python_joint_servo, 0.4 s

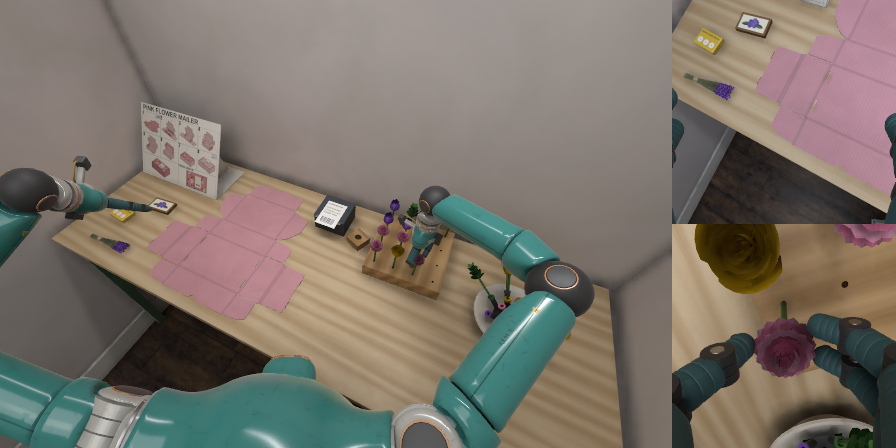R joints 111 72 -97 91 107 -78 72, 526 -295 144, -1 -1 -100, 83 -56 0, 34, tips 0 -27 146, 12 23 147, -12 26 147. L joints 30 104 22 111 -95 92 -61, 457 465 386, 60 23 -77, 8 -97 -23, 126, tips 0 75 145, 12 -74 147, -12 -74 147. Torso joints 454. Base. Camera 6 -117 898, 64 7 -76, 9 -100 -2
right.servo_j([1.944, 1.264, -1.701, 1.583, 1.860, -1.363, 1.260])
right.gripper.move(0.034)
right.move_thumb(0.000, -0.027, 0.146)
right.move_index(0.012, 0.023, 0.147)
right.move_middle(-0.012, 0.026, 0.147)
left.servo_j([0.526, 1.816, 0.377, 1.932, -1.663, 1.608, -1.073])
left.gripper.move(0.126)
left.move_thumb(0.000, 0.075, 0.145)
left.move_index(0.012, -0.074, 0.147)
left.move_middle(-0.012, -0.074, 0.147)
torso.move(0.454)
base.move(0.000, 0.000, 0.000)

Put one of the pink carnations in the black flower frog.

right.servo_j([1.955, 1.267, -1.695, 1.581, 1.866, -1.378, 1.258])
right.gripper.move(0.018)
right.move_thumb(0.000, -0.023, 0.145)
right.move_index(0.012, 0.020, 0.147)
right.move_middle(-0.012, 0.022, 0.146)
left.servo_j([0.526, 1.815, 0.378, 1.932, -1.664, 1.609, -1.074])
